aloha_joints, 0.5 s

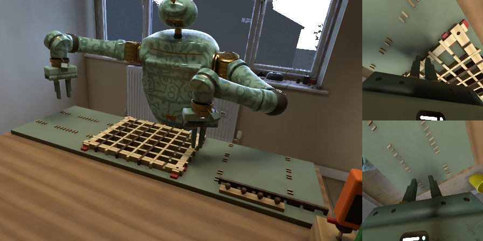R joints 116 71 -92 112 -123 117 -67, 480 -359 905, 0 0 -100, 93 -36 0, 30. L joints 84 48 -61 108 129 -133 -47, 517 245 854, 0 -1 -100, 49 -87 1, 13. Torso joints 186. Base. Camera 1196 416 1231, -87 -30 -39, -36 93 8
[1.463, 0.845, -1.069, 1.893, 2.249, -2.321, -0.814, 0.12, 2.027, 1.241, -1.614, 1.962, -2.155, 2.040, -1.165, 0.27, 0.186, 0.000, 0.000, 0.000]

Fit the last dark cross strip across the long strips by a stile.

[1.463, 0.948, -1.030, 1.704, 2.204, -2.279, -0.749, 0.12, 2.029, 1.242, -1.614, 1.963, -2.155, 2.042, -1.166, 0.27, 0.185, 0.000, 0.000, 0.000]
